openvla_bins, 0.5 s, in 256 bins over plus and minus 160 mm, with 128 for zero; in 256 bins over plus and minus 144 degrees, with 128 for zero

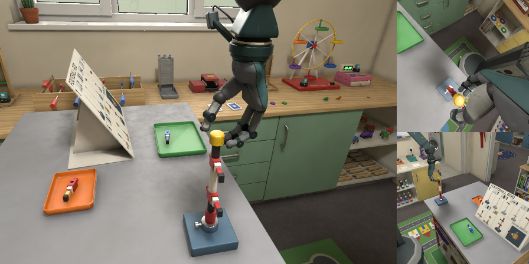R 37 0 475, -60 78 19, 73 43 53, 43, tips 15 18 124, 24 76 125, 6 76 125. Base. Camera 1282, 4 -88 -47

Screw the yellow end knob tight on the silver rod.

149 86 108 128 121 129 115 128 128 128 128 128 128 128 128 128 128 128 128
